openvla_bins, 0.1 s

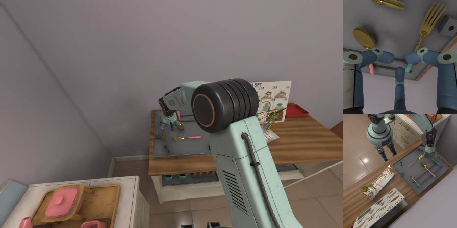R -13 71 795, 1 51 86, -97 -21 13, 23, tips 0 -19 133, 17 10 133, -17 10 132. Base. Head -3 44. Camera 673, 0 -72 -69

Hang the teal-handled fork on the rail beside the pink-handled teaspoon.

116 126 140 121 116 114 42 128 128 128 128 128 128 128 128 128 128 128 128 128 128
